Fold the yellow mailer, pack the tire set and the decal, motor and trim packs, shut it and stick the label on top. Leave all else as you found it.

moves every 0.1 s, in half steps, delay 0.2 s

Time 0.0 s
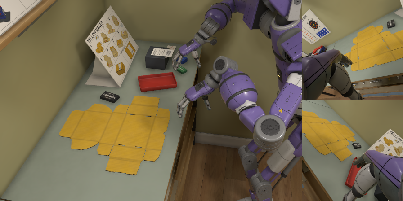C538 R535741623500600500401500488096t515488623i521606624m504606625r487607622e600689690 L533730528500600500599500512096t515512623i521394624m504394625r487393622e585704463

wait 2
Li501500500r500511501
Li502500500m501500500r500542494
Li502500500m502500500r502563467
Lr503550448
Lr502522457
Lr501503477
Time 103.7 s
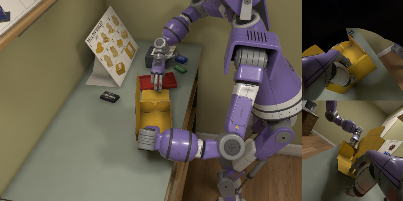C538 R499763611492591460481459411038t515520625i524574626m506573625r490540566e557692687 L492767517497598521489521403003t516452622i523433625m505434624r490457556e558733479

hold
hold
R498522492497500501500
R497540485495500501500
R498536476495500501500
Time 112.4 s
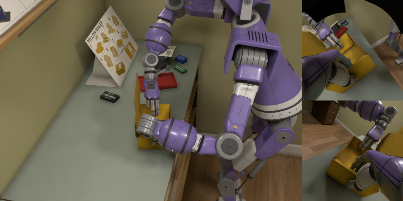C538 R494765575500600490499490400027t515535625i524578626m506577626r490541566e523675651 L492767519495600502489501401003t516453623i524434624m507435624r490456555e557732478

R496500502477500500500t504531484i498483496m499484495r500500497
R498500499477500500500t504529485i498486497m500487496r500500497
R498500499479500500500
R497498498478500499500i499486496m500487495r500500497
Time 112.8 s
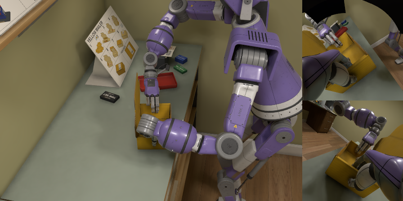C538 R494765576500597475499475403014t515541622i523570625m506570624r490541563e528685660 L492767519496600501489501401003t516453623i524434624m507435624r490457555e557732478

R497498498478500499500t504527486r500501497
R497500501477502500500i499485495m499486494
R497498501478502499500
R497498498485500498500t504525487r500501497
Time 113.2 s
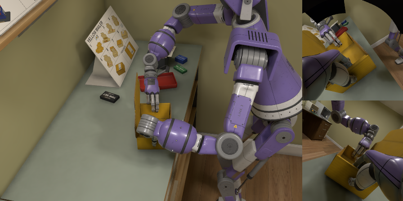C538 R494765576500592461499461408013t515543622i524571625m506570625r490541560e533695664 L492767519496600502489501401003t516453623i524434624m507435624r490457555e557732478

hold
hold
hold
R496500491512500500500
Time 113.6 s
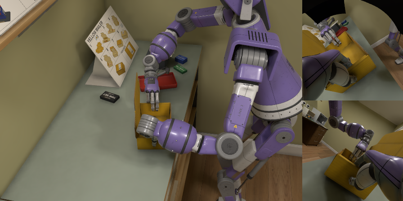C538 R494764576499588452499452412009t515545621i524569624m505569624r490543557e537700666 L492767519496600502489501401003t516453623i524434624m507435624r490457555e557732478

R498502487523500500500t503522488
R497500485531500499500
R498502487533500499500
R497504485533498499500t503524487i498486496m500487495
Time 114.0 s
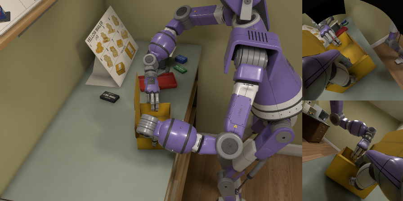C538 R494765576499591459499459409008t515545621i524568624m505568624r490543556e534695665 L492767519496600501489501401003t516453623i524434624m507435624r490457555e557732478

R497504485533498499500
R497504485535498500500t504527486
R499506486532498498500
R497504489515498497500t504530484i499489497m500490497
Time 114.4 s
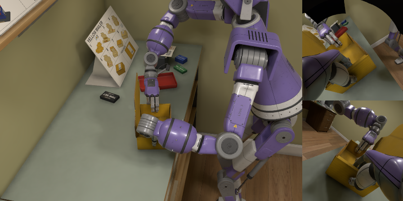C538 R494765576499598481498481402008t515543622i523566624m506566623r490542554e526681657 L492767519496600501489501401003t516453623i524434624m507435624r490456555e556732478

R496500495494500499500
R497500498484500500500t504533483i499492498m500493498
R498500499481500501500
R498500496479500500500
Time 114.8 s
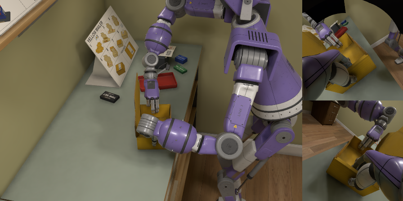C538 R494765575500600492499492400007t515541623i523564623m506563622r490543556e523675652 L492767519496600501489501401003t516453623i524434624m507435624r490456556e556732478

R498500496479500500500t504531483i499489497m500491496
R498500496479500500500
R498500496479500500500
R498500496479500500500
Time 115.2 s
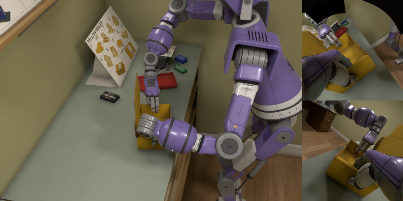C538 R494765576499597477499477403007t515543623i523565624m506565624r490543556e528684659 L492767519496600501489501401003t516453623i524434624m507435624r490456556e557732478

R498500496479500500500
R498500496478500499500t503527485m499490496
R498500496479500500500
R498500496479500500500
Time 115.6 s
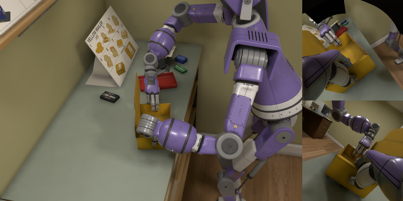C538 R494765576499593463499463407004t515545622i523565624m507565623r490543556e533693664 L492767519496600501489501401003t516453623i524434624m507435624r490457555e557732478

R499498495479500500500
R499498495484498500500t504526486i499487495
R497496494491498499500
hold
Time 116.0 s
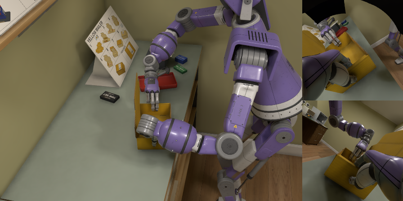C538 R494765576499588453499453412005t515546622i523567624m506565624r490543556e537701666 L492767519496600501489501401003t516453623i524434624m507435624r490457555e557732478

hold
hold
R499498490507498500500
R498500487519498499500
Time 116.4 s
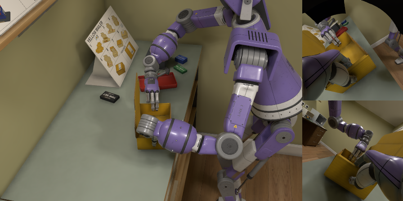C538 R493765576499587450499450413006t515546622i524567624m506566624r490543556e537702666 L492767519496600501489501401003t516453623i524434624m507435624r490457555e557732478

R498502487524498498500
R499506486529498498500
R499506486531500499500
R499506486528500500500
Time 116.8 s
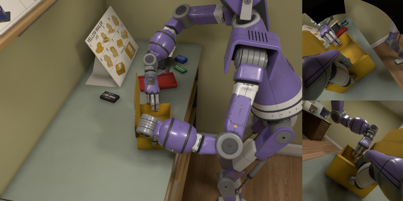C538 R493765576499592461499461408005t515546622i524566624m506565624r490543556e534695664 L492767519496600501489501401003t516453623i524434624m507435624r490457555e557732478

R499508486528498500500
R499510486529498498500
R501514487530498497500i498490497r500501501
R501516487529498498500t504528484
